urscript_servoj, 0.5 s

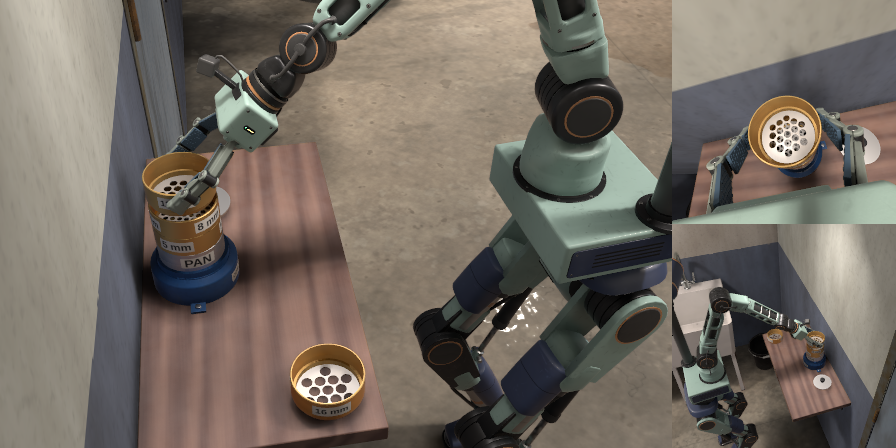R joints 10 16 5 118 -147 -1 -35, 638 -49 1051, 72 -4 -69, -6 -100 0, 103. Torso joints 349. Camera 628 863 1748, -18 -72 -67, -97 25 0
servoj([0.1741, 0.2748, 0.0928, 2.0546, -2.5628, -0.0093, -0.6151])
rq_move(66)
set_torso([0.349])

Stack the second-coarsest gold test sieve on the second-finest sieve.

servoj([0.2734, 0.3106, 0.2051, 2.0703, -2.5731, 0.0461, -0.6270])
rq_move(83)
